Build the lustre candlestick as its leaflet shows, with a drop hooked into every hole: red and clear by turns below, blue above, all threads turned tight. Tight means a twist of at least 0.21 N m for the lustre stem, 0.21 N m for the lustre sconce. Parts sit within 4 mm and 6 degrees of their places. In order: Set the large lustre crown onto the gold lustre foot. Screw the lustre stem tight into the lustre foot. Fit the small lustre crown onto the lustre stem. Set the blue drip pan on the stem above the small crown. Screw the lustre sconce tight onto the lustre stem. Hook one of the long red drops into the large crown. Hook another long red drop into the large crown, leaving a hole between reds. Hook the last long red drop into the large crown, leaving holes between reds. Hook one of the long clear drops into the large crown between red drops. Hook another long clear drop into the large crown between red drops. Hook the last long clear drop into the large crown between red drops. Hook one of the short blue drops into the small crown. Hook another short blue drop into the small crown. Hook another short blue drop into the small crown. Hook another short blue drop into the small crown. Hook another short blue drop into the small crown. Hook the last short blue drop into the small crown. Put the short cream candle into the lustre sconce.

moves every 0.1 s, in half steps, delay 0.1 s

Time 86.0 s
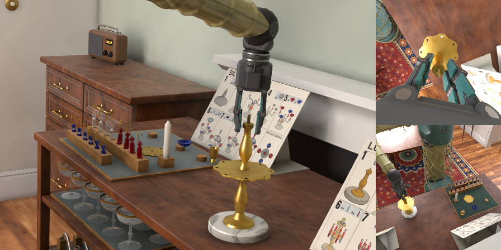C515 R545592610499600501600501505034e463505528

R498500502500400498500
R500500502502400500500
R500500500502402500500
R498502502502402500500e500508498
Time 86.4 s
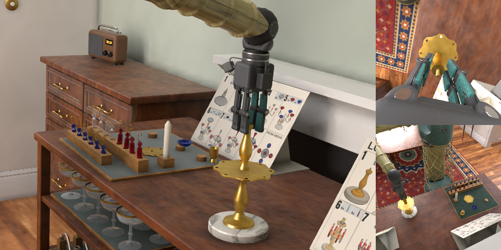C515 R545592610499600501570501572034e463505528

R498500502502400500500
R498502500500400500500
R498500502500402498500
R498500502502402498500
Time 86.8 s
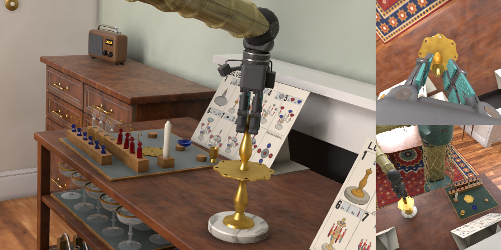C515 R545593610499600500502500600034e463506528

R498500500502414500500
R498502500500450500500
hold
hold
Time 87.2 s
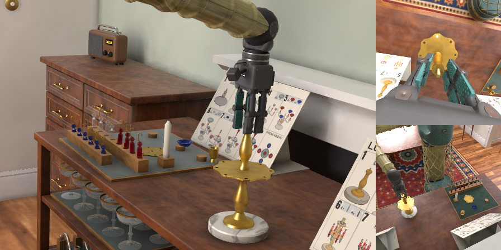C515 R545593610499600500453499588034e463506527

R498500502500502500466
hold
R500500502500500500500
hold
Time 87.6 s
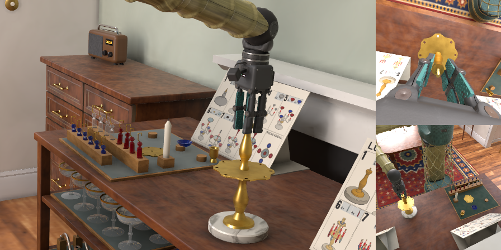C515 R545592610499600500454499589023e463506527

R498500502500512500500
R498500502500552500500
R498500502500588500500e500500498
R498500502498600500500
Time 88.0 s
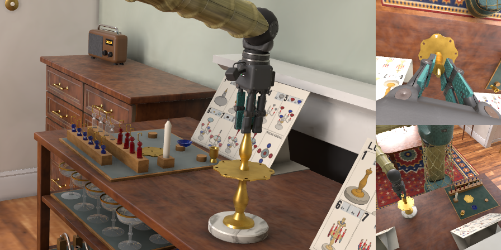C515 R545592610499600501478499598022e463506527

R498500502498602500500
R498500502498602502500
R498500502498602502500
R498500502498602502500
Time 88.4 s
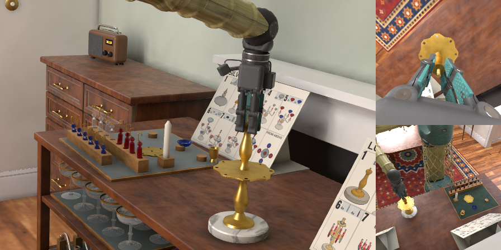C515 R545593610499600501553500585022e463505527

R498500502498602502500e500500500
R498500504496602502500
R498500502496602502500
R498500502498602502500
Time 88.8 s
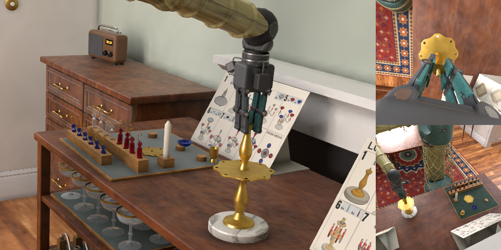C515 R545593610499600501597500524022e463505527

R498500502498602502500
R498500502498602502500
R498500502498604502500
R498500504498604502500
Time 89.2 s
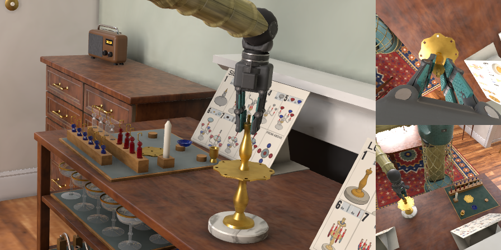C515 R545593610500600501586501449022e463503528

R498500504498602502500e500496502
R498500502498602502500
R498500502498602502500
R498500502498602502500
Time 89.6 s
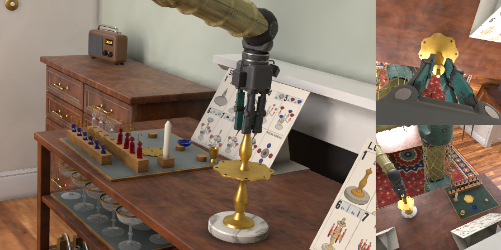C515 R545593610499600500525501403022e463503529

R498500502498602500500
R498500502498602500500
R498500502498602500500e500498500
R498498502498598500500
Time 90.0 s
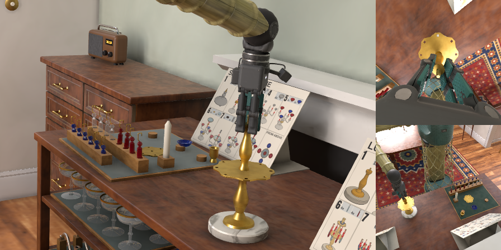C515 R545593610499600501450501413022e463502529

R498498502498580502500
R498498502498560502500
R498498504498546502500
R498498504498538502500
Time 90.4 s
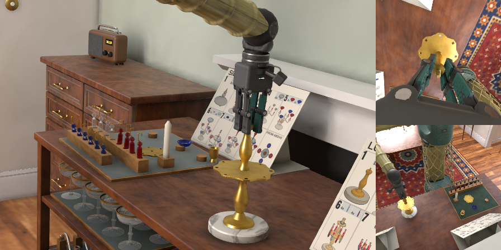C515 R545593610499600501412500453022e463501529

R498498502498532502500
R498498502498528502500
R498498502498524502500
R498498502498520502500
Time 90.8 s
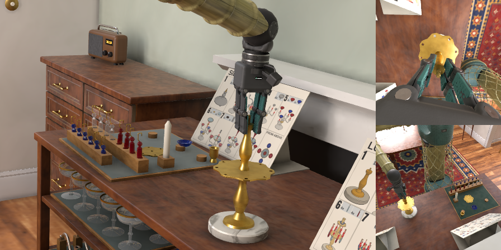C515 R545593610499600501403500474022e463500529

R498498502498514502500
R498498502498508502500
R498498502498506500500
R498498502500506500500
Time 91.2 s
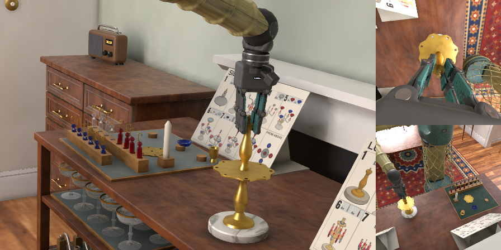C515 R545593610499600501402499481022e463500529

R498498502500506502500
R498498502500506502500
hold
hold
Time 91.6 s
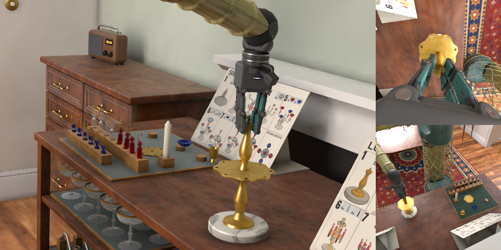C515 R545593610499600501401499483022e463500529

R498498502500504500514
hold
R498500502
hold
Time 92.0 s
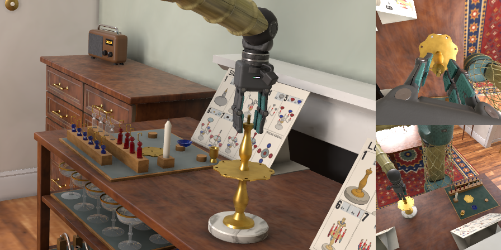C515 R545592610499600501401500484036e463500529

hold
hold
hold
R498498502
R498490502
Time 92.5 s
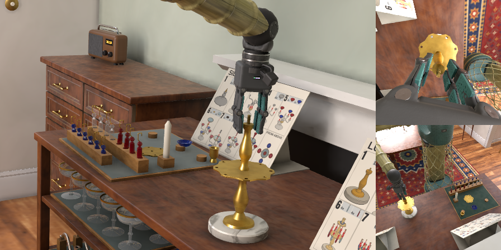C515 R545592610499600501401499485036e463500529

R500478502
R498458502
R496438506498498500500
R491424518498496500500
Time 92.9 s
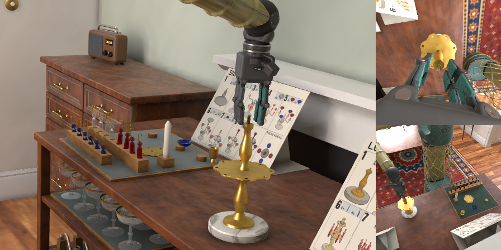C515 R545584610499600501401499484036e462497528

R488424533500492500540
R478442551500488500540e505480514
R469468570498484502540
R464494586498480502540
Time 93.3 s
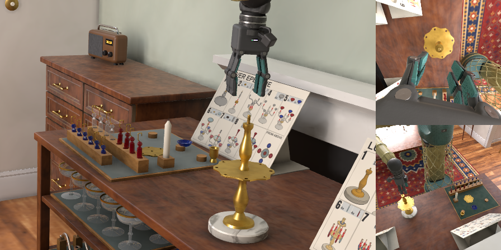C515 R540571621499600500403499476079e463493532

R460514594500478500529
R458526596500476500500
R458532596500476500500
R458534596502476500500e529498557
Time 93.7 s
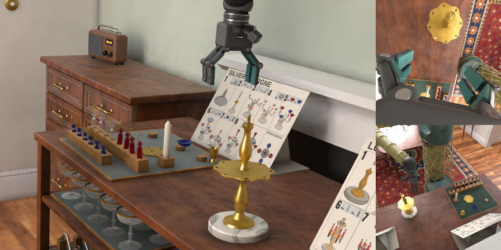C515 R532575641499600499409499459108e469490544

R458534596502476500500e527500557
R456534596502476500500e527500563
R456534596502476500500
R458534596502476500500
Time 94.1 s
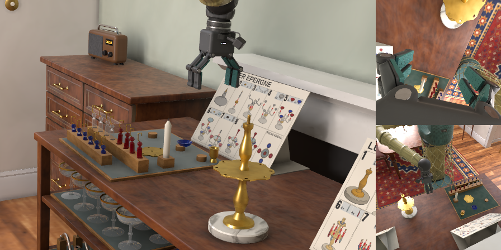C515 R523582662499600500418499443108e476490558

R458534596500476500500
R459534598500476500500
R459534598502476500500
R458534596502476500500e518512577
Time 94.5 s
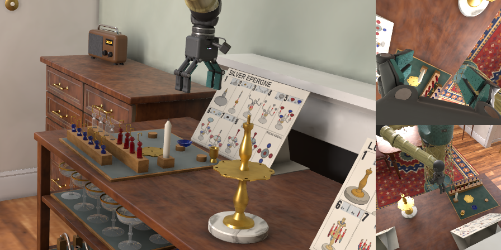C515 R514590684499600499430499429108e481491577

R456534594502476500500e516516579
R456534596502476500500e512512584
R458534596502478500500e510516586
R458534596502478500500
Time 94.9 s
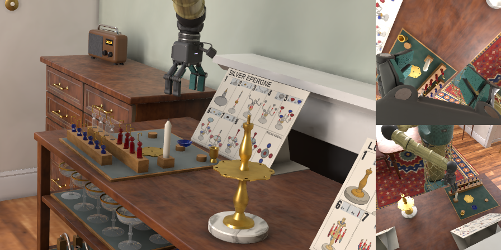C515 R505597705499600499444499417108e484495596

R458534596502476500500
R458538594500476500500
R460540592500476498500
R460546590502478498500
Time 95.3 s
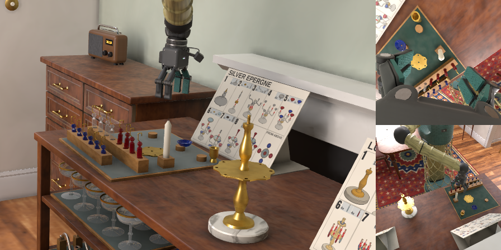C515 R496605726499600499460498408108e485500617

R462554586502480500500
R467566576502480500500
R471576567502482500500
R477586555502486498500
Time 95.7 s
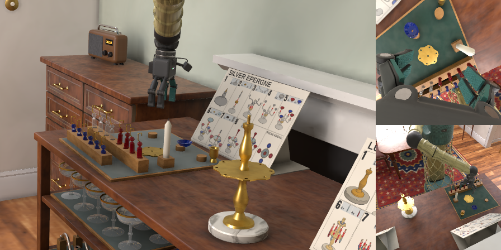C515 R489618743499600499474498403108e482510635

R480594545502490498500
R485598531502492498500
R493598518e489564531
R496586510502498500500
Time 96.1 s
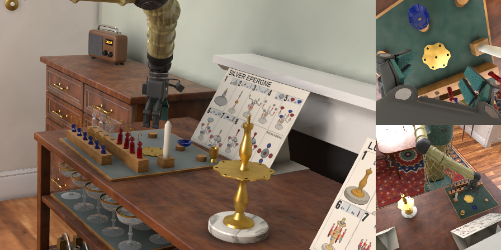C515 R485639751499600499480499402108e479524646

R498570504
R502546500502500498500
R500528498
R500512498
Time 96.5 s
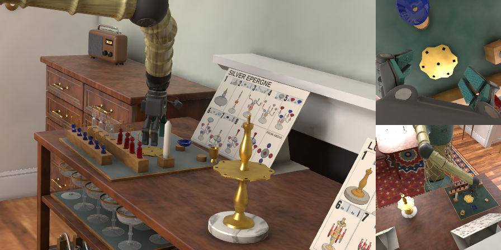C515 R485650751500600500481500402108e478532649

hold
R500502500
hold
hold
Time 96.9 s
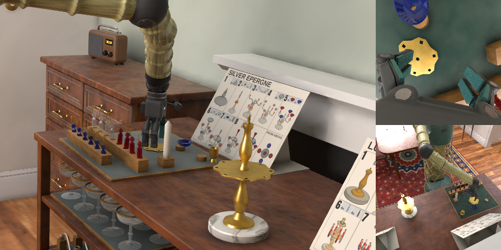C515 R485650751500600500481500402108e477532649

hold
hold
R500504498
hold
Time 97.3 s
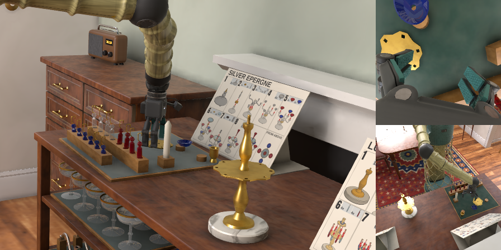C515 R485650751500600500481500402108e478532649

hold
hold
R502498508
R503492520500502500500
R502482538
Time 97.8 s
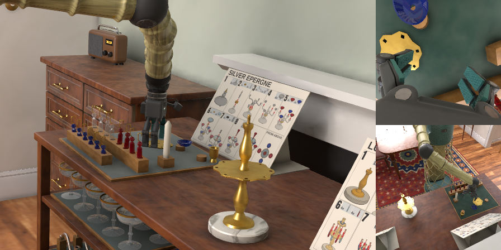C515 R486650752500600500480500402108e477532650

R503474554500504500500
R505474566500506500500
R507482570500506500500
R505496560500506498500
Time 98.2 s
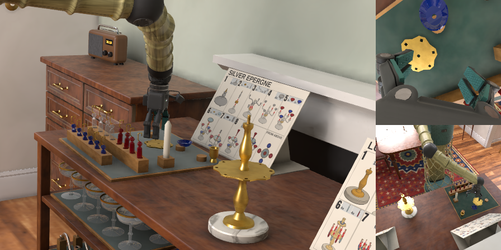C515 R487644764499600500477500403108e472533660

R504508544500504498500
R501512526
R501514512
hold
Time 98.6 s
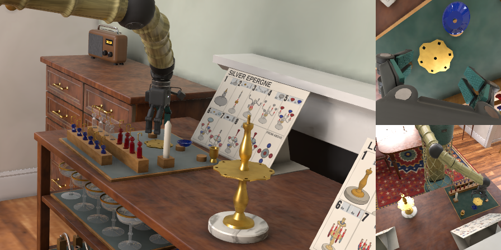C515 R487645773499600499475499403108e468537667

hold
hold
R504520504500498500500
R506538508500496500500
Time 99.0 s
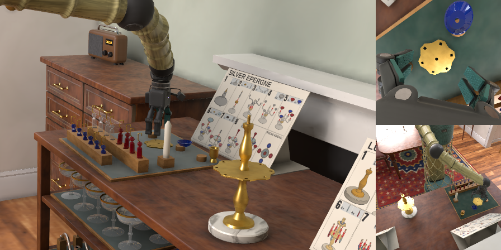C515 R488646773500600500475500403108e467538668

R506548508500496500500
R506546506500496498500
R504540502
R500530502502498500500
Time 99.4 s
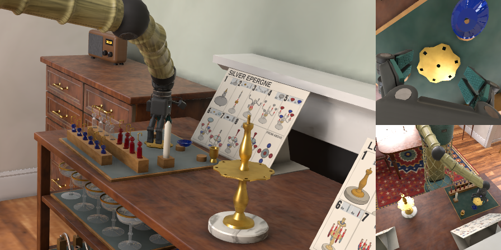C515 R489656774500600499478499402108e464545671

R498518502
hold
R500502500
hold
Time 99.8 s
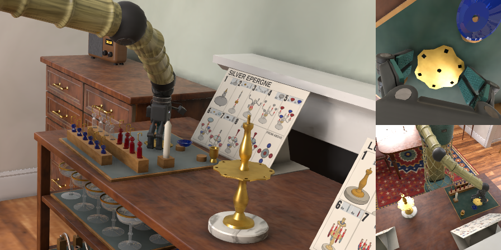C515 R489659774500600500479500402108e463547671

R500502500500500500460
R500502500500500500460
R500502498500500500460
R500512498500500500490
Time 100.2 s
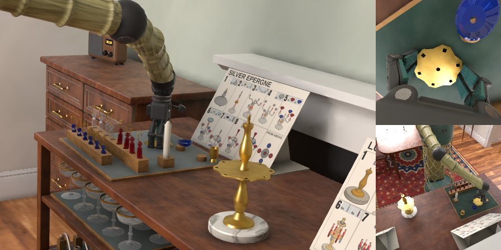C515 R489658774500600500479500402095e464546671

R500510500500500500490
R500510500500500500490
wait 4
R500502500
R500488500
R500462498
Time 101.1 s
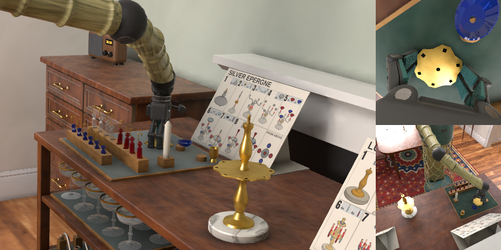C515 R489658774500600500479500402095e464545670

R502434494
R505412484498502502500
R507404478498504502500
R510404465500504502500
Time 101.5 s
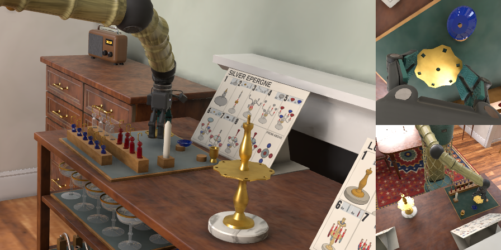C515 R490642772500600500478500403095e470532664

R514408455500506500500
R519414441500508500500
R521424429498508502500
R524436419498508502500
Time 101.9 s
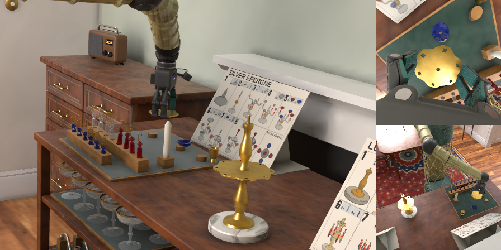C515 R493623761501600501473501404095e478517649

R528446413498510502500
R530454407498512502500
R530460405500512502500
R529466403500512500500
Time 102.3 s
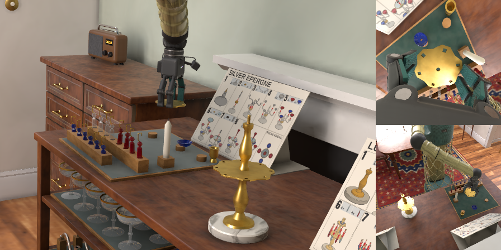C515 R499612742500600500466500406095e483507630

R529470401498512500500
R531470398498510502500
R531470398498512502500e507476400
R531470400498512500500
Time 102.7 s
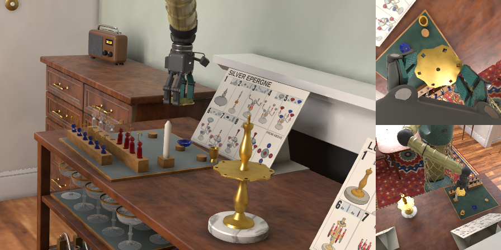C515 R505605720500600500458500409095e485501608

R529470401500512500500
R529470401500512500500
R529470401498512502500
R529470401498512502500
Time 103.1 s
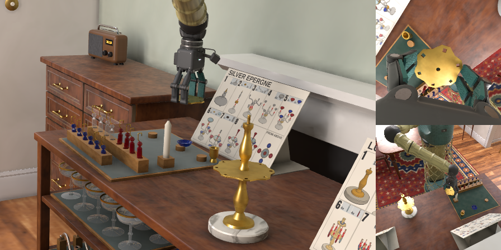C515 R512598698501600501450501414095e484496587

R531470400498512500500
R529470401498512500500e480490407
R529470401498512500500
R529470401500512500500
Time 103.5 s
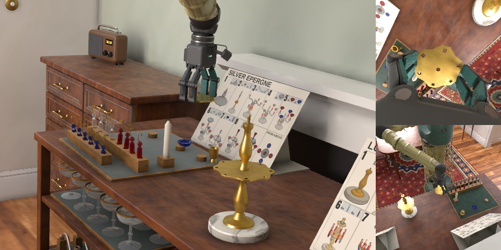C515 R518592676500600500442500418095e480494567

R529470401500510500500
R529470401498510500500
R529472403498512500500
R529474403498512500500
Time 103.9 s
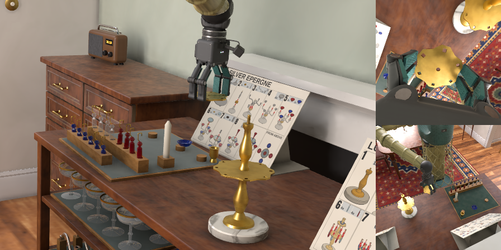C515 R525585654500600500436500424095e473493549

R529476403498510500500e464508426
R530482405500508500500
R528490407500508500500
R524494421
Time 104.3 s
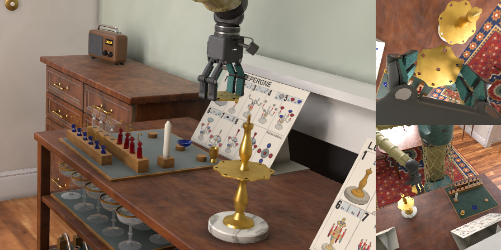C515 R531581633500600501430501428095e465496534

R517500439498502500500
R510504461
R505504480
R502500492
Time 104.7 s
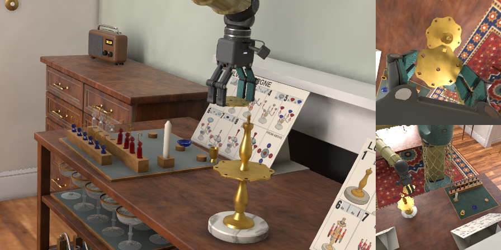C515 R535581621500600500429500430095e462498528

hold
hold
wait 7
R498498502
hold
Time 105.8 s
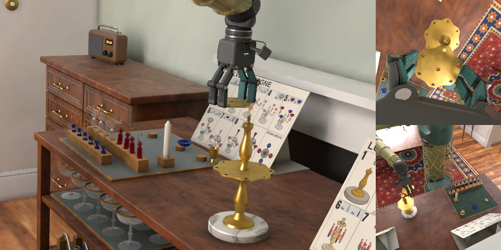C515 R535581620500600500429500430095e462498528

hold
R498500502
R500500500
R508502494
R515502483
R523504477500498500500
